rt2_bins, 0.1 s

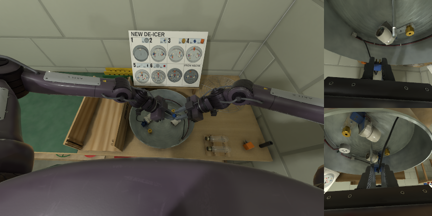R 401 -67 153, 1 71 -71, -100 -2 -3, 28. L 402 -40 138, -2 -71 -71, 100 -2 0, 16. Base. Camera 124 1 683, 51 2 -86, 3 -100 0

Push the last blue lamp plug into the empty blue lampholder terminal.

0 128 129 127 128 128 128 191 128 128 128 128 128 128 255 128 128 128
